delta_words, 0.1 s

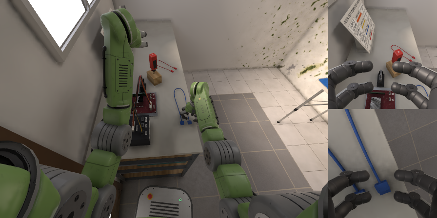R 169 715 440, 0 100 0, 95 0 -31, 34, tips 18 -25 130, 18 25 131, -18 25 131, -18 -25 131. L -138 303 577, -9 56 82, 99 0 11, 26, tips 18 21 130, 18 -21 130, -18 -21 131, -18 22 131. Base. Camera 1588, 0 81 58, 100 0 0

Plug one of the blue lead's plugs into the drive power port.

R down 17 away 1 ccw 1 open 1t500500500i500500500m500500500r500499500 L right 0 open 1t500500501i500500500m500499500r500501500 B500500500
